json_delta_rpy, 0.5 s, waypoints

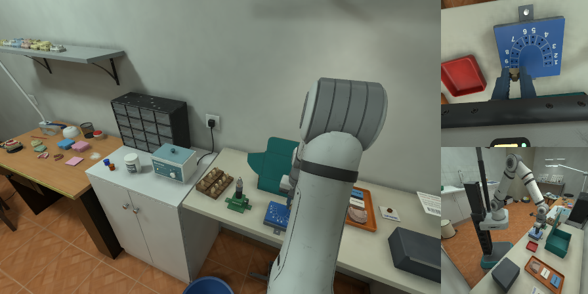R 419 -293 70, -1 -1 -100, 70 71 -1, 14. Base. Camera 8 122 692, 79 -26 -56, -31 -95 0

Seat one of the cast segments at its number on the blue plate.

{"arm": {"position": {"x": 2.3, "y": -2.1, "z": -10.6}, "grip": 0.10}, "base": {"forward": 0.5, "left": 0.0, "turn_left": 0.0}}
